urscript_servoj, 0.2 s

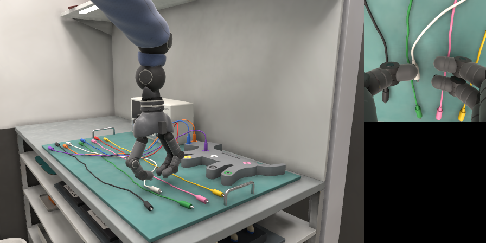R joints 83 5 -111 85 -71 -9 127, 730 109 933, 5 -6 -100, 73 68 0, 21, tips 0 -22 159, 15 21 160, -15 20 160. Torso joints 933. Base. Camera 853 -629 1230, -7 98 -19, 100 7 0
servoj([1.4494, 0.0950, -1.9399, 1.4830, -1.2339, -0.1549, 2.2240])
rq_move(221)
set_thumb([0.000, -0.022, 0.159])
set_index([0.015, 0.021, 0.160])
set_middle([-0.015, 0.020, 0.160])
set_torso([0.933])
set_base([0.000, 0.000, 0.0000])

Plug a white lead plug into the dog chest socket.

servoj([1.4506, 0.1013, -1.9442, 1.4932, -1.2281, -0.1577, 2.2011])
rq_move(220)
set_thumb([0.000, -0.023, 0.159])
set_index([0.015, 0.022, 0.160])
set_middle([-0.015, 0.021, 0.161])
